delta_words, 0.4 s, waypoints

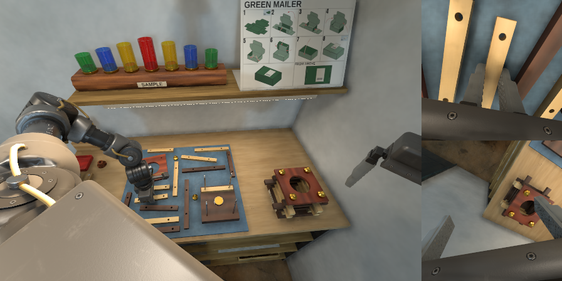R 319 295 137, 0 100 0, -73 0 68, 110. L -263 739 357, 0 100 0, 16 0 -99, 19. Base. Head 32 46. Camera 763, 0 72 70, 100 0 0

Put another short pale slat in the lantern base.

R right 0 L right 104 up 95 near 25 cw 1 close 8 B500500500
